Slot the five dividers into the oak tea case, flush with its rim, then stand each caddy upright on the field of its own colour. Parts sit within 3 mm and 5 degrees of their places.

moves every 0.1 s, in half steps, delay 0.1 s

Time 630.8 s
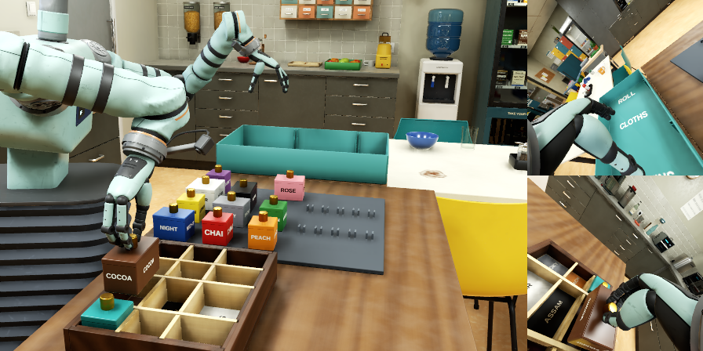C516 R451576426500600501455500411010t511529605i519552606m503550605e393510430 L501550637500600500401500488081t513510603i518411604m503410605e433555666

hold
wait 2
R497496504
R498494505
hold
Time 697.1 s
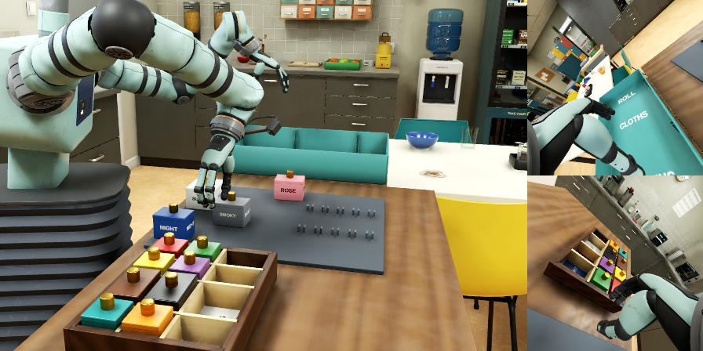C516 R477580484499600499451498413036t512515604i519564605m505564605e447504456 L501550637500600500401500488081t513510603i518411604m503410605e433555666

R512500611502498499500
R511504599
R508504584504498498500
R506504565
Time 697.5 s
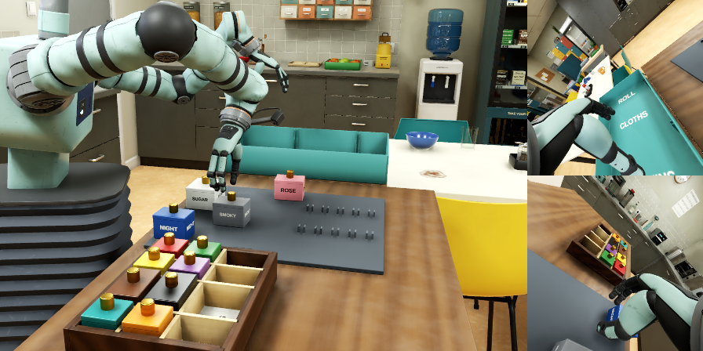C516 R480580508499600499453498412037t512514604i520564605m505564605e459506473 L501550637500600500401500488081t513510603i518411604m503410605e433555666

R503506545
R501506530
R501504522
R500504513
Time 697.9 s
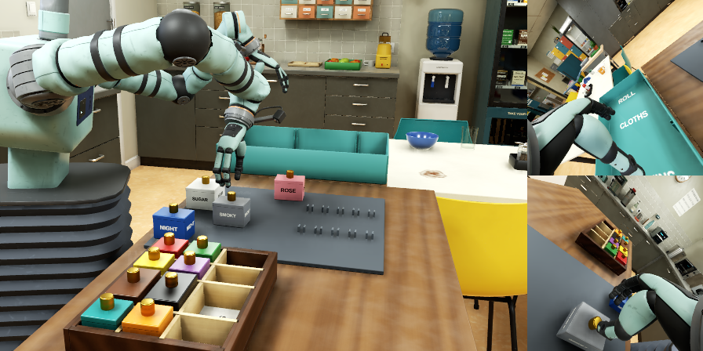C516 R481582519500600500453500412037t512514604i520564605m505564605e463509481 L501550637500600500401500488081t513510603i518411604m503410605e433555667

R499506507
R499506503
R500504500
hold
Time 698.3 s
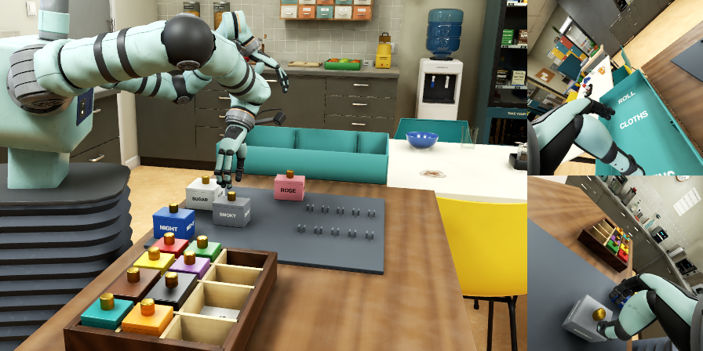C516 R482584522500600500453500412037t512514604i520564605m505564605e464510484 L501550637500600500401500488081t513510603i518411604m503410605e433555667

R497498499
hold
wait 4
R498498496
hold
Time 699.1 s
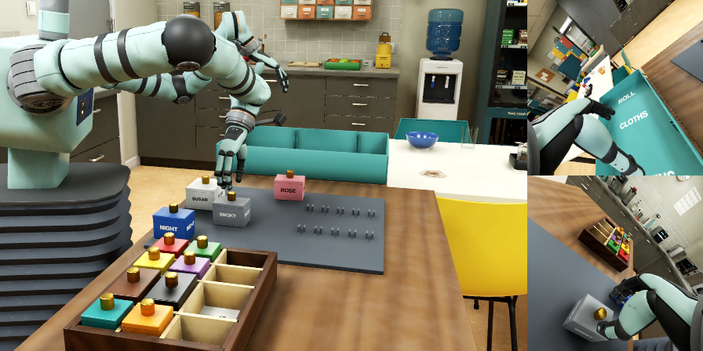C516 R482584522500600500453500412037t512514604i520564605m505564605e464511484 L501550637500600500401500488081t513510603i518411604m503410605e433555667

hold
hold
R496506500t501505500i500495500m500495500
R496516500
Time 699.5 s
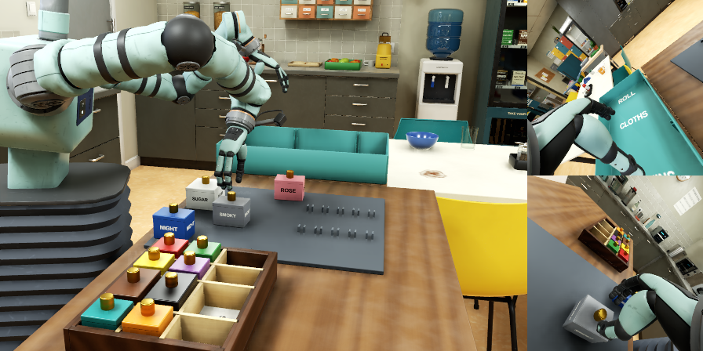C516 R482584521500600500453500412037t512514604i520564605m505564605e464511483 L501550637500600500401500488081t513510603i518411604m503410605e433555667

R496524500t500505500i500495500m500495500
R497526499t500504500i500495500m500495500
R497520499t500503500i500495500m500495500
R497514499t500503500i500495500m500494500
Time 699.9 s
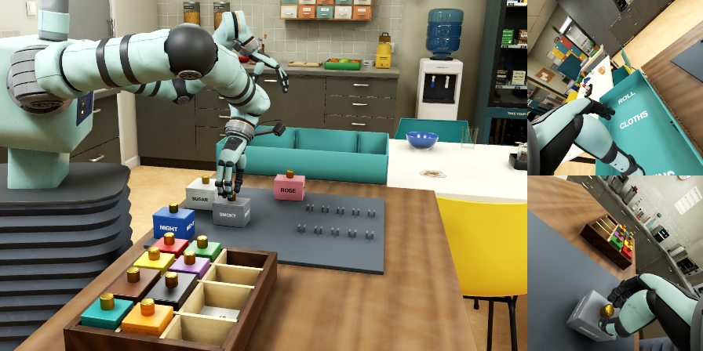C516 R481590521500600500453500412025t513520604i520557605m505557606e465514484 L501550637500600500401500488081t513510603i518411604m503410605e433555667

Rt500504500i500495500m500494500
Ri500495500m500494500
Rt500504500i500495500m500499499
Rt500504500i500495500
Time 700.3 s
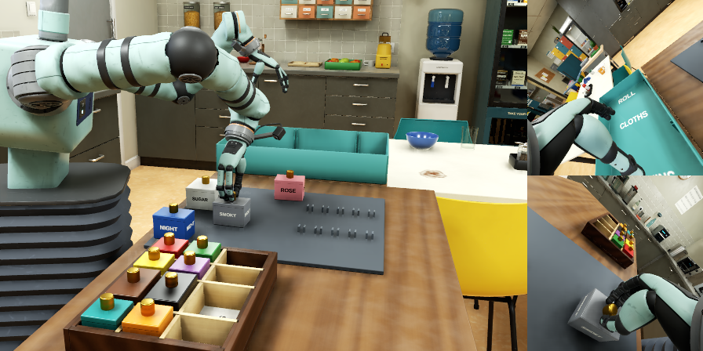C516 R481591521500600500453500412015t513524604i520551605m505551606e465516484 L501550637500600500401500488081t513510603i518411604m503410605e433555667

Rt500506500i498497500m499498500
Rt499508499i498493498m499493497
Rt498509498m499493497
Rt498512497m499493497
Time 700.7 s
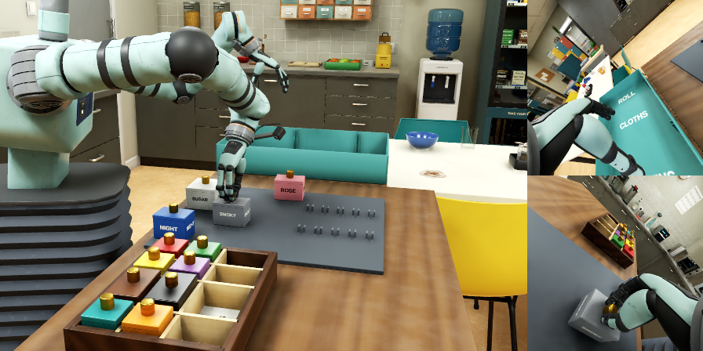C516 R481591521500600500453500412011t512526605i519549606m504550605e465516484 L501550637500600500401500488081t513510603i518411604m503410605e433555666

Rm499493497
hold
Rt501511498
hold
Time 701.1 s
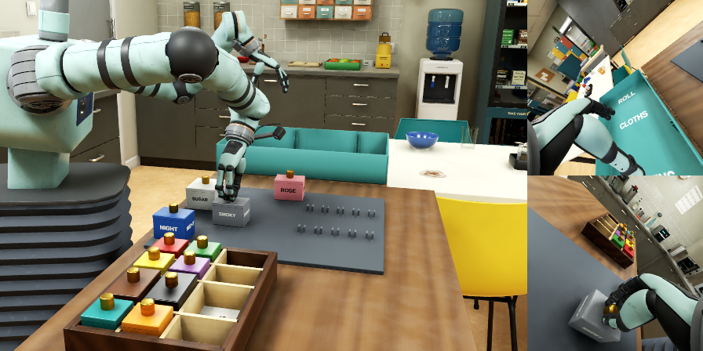C516 R481591521500600500453500412010t511527605i520549606m503550605e465516484 L501550637500600500401500488081t513510603i518411604m503410605e433555667

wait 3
R498470496
R497440488
R496422462
R496418435
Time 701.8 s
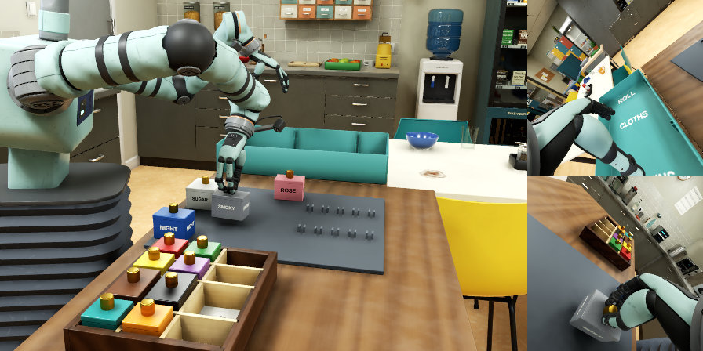C516 R481585520500600500453500412010t511526606i520549606m503549605e464511482 L501550637500600500401500488081t513510603i518411604m503410605e433555667

R496430411
R495448394498498501500
R496462383
R496472378
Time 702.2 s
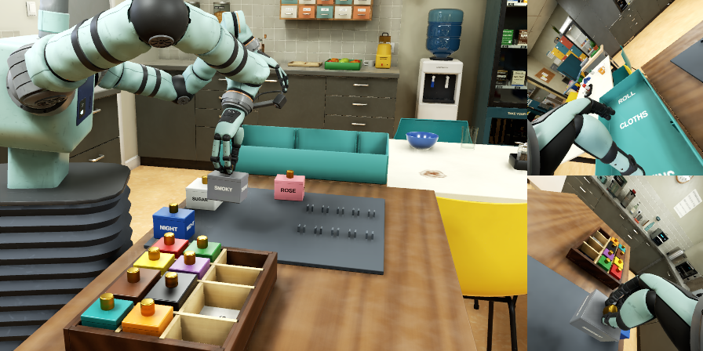C516 R481571502500600500454501411010t511526606i520549606m503549605e453499468 L501550637500600500401500488081t513510603i518411604m503410605e433555667

R495480376
R494486375
R493490371
R495494370
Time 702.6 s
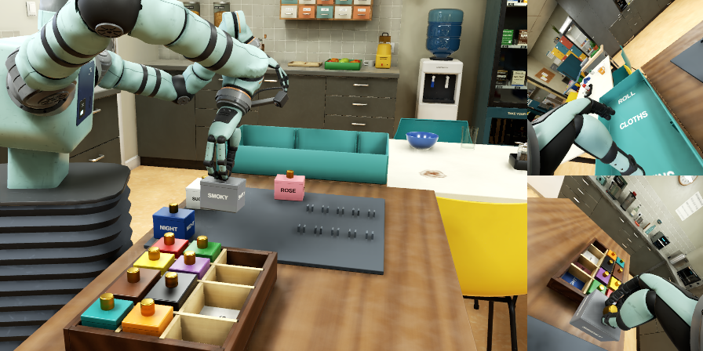C516 R480567475500600501454501411010t511526606i520549606m503549605e439496452 L501550637500600500401500488081t513510603i518411604m503410605e433555666

R495496370
R494498373
R495500376e457528465
R496500378
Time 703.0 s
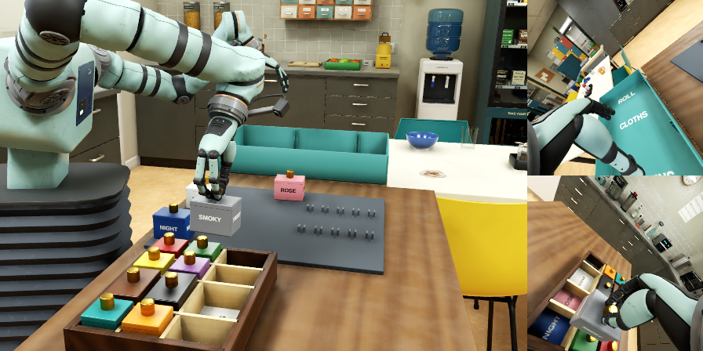C516 R480566447500600501454501411010t511526606i520549606m503549605e425499442 L501550637500600500401500488081t513510603i518411604m503410605e433555666

R494504384
R494506388497498499500
R493508395
R495510403
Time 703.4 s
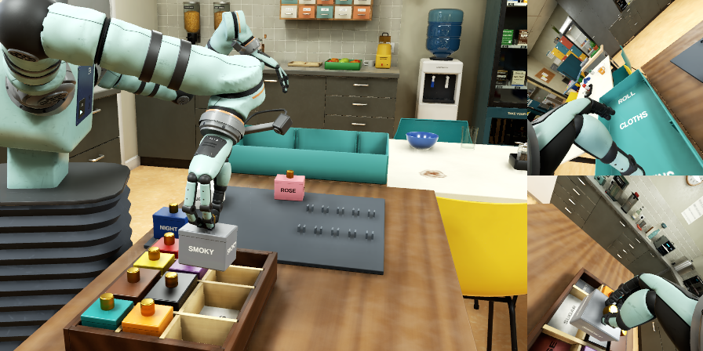C516 R479568421500600501454501411010t511526606i520549606m503549605e418504436 L501550637500600500401500488081t513510603i518411604m503410605e433555666

R497512422
R497514442
R495514460
R495512476
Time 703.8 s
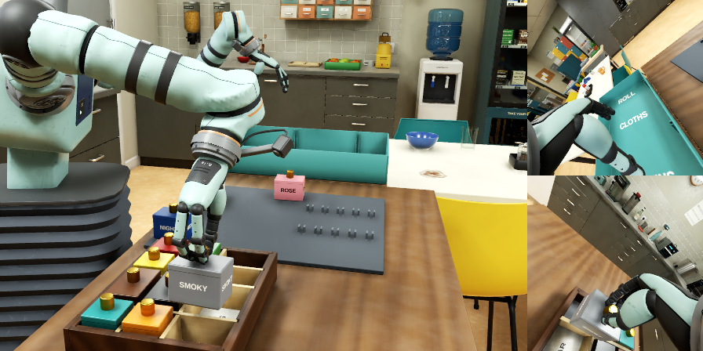C516 R479572404500600501455501411010t511526606i520548606m503549605e418506436 L501550637500600500401500488081t513510603i518411604m503410605e433555666

R497510488
R497508495
R497506499
R498502501
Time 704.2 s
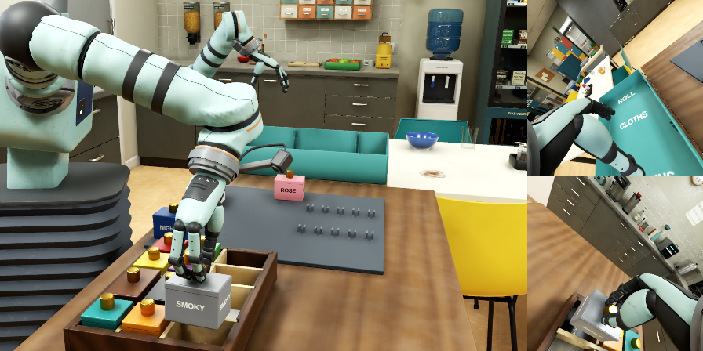C516 R479575400500600500455500411010t511526606i520548606m503549605e419507436 L501550637500600500401500488081t513510603i518411604m503410605e433555666

R499498503
hold
hold
hold
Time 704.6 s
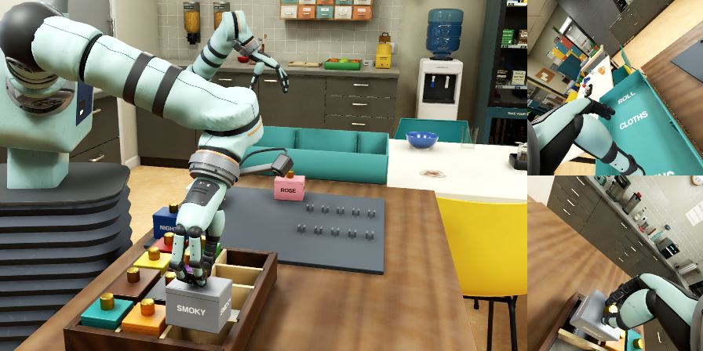C516 R479576400500600500455500411010t511526606i520548606m503549605e420507436 L501550637500600500401500488081t513510603i518411604m503410605e433555666

hold
hold
R495494504
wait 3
R498500501505494497500
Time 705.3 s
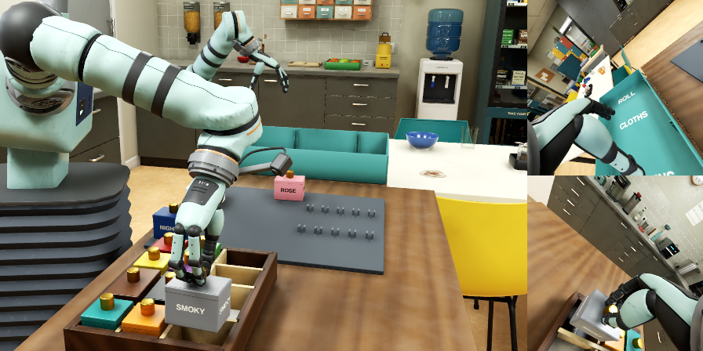C516 R479576400500600500455500411010t511526606i520548606m503549605e419507436 L501550637500600500401500488081t513510603i518411604m503410605e433555666

R497506499508488494500
R496510500506492495500
R496514500
R496520502
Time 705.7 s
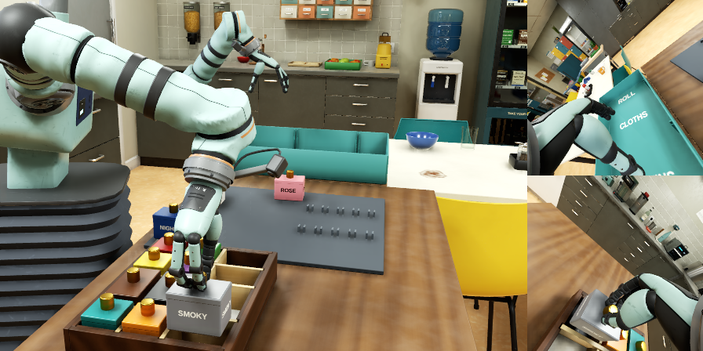C516 R479578400503600505460505409010t511526606i520548606m503549605e417508435 L501550637500600500401500488081t513510603i518411604m503410605e433555666

R499522503
R499522503
R496520502
R496518502
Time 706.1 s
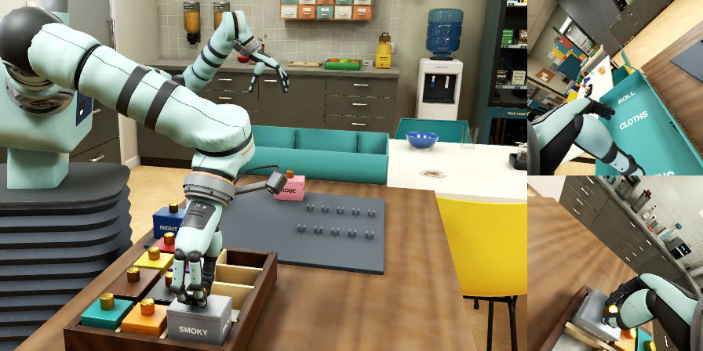C516 R479584400503600505460505409010t511526606i520548606m503549605e419509435 L501550637500600500401500488081t513510603i518411604m503410605e433555666

R496518502
R496512502
R499506503
R499500503
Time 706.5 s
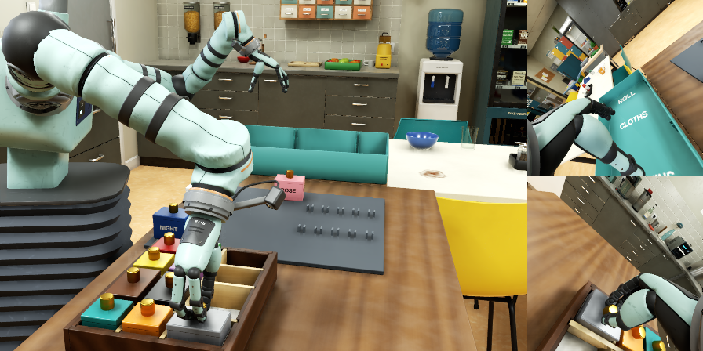C516 R478589400503600505460505409010t511526606i520548606m503549605e421510435 L501550637500600500401500488081t513510603i518411604m503410605e433555666

hold
hold
Rt501505499i499497499m500497499
Rt501500500i500499500m500499500
R498492501t500499500i500501500m500501500
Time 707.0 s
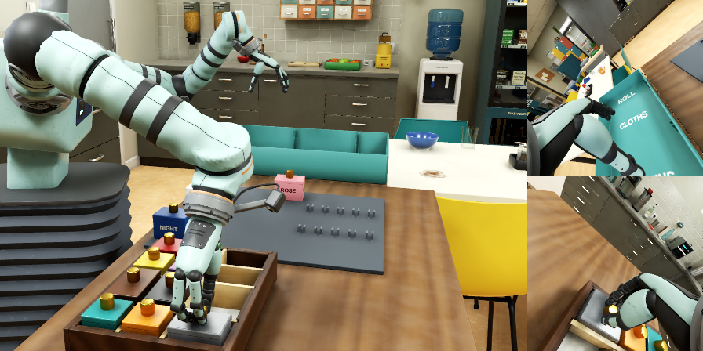C516 R479590400503600505460506409010t511526606i519549606m502549605e421511435 L501550637500600500401500488081t513510603i518411604m503410605e433555666

R496488502t500499500i500502500m500502500
R497468504t500498500i500503500m500503500
R497450512t500498500i500503500m500503500
R492456550t500493499i500508500m500509500
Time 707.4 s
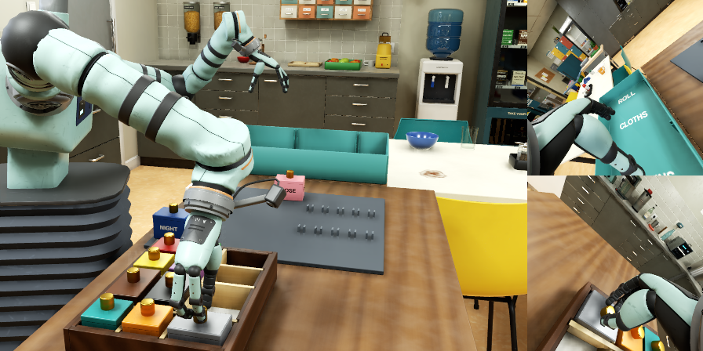C516 R479587400503600505460506409014t511524606i520551606m502551605e420510435 L501550637500600500401500488081t513510603i518411604m503410605e433555666

R490472593498500501500t501490498i500512499m501514500
R489484613498502501500t501492499m502511501
R488490620m502505500
R488494620501502502500m502500500
